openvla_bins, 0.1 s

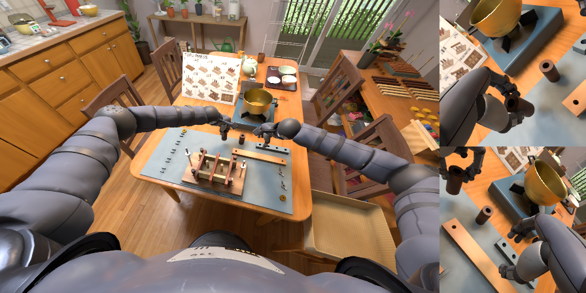R 208 -27 711, 0 59 81, -9 -80 59, 48, tips 15 15 124, 24 78 125, 6 78 125, -10 41 66, -22 40 59. L 26 -78 788, 0 59 81, -50 70 -51, 23, tips 16 -27 124, 24 -65 125, 6 -66 125, -10 -41 58, -21 -41 53. Base. Camera 701, 0 -59 -81

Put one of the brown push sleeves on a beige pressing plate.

128 128 128 128 128 128 127 128 128 128 128 128 128 128 128 128 128 128 128 128 128 128 121 135 111 128 128 128 23 128 128 128 128 128 128 128 128 128 128 128 128 128 128 128 128 128 128
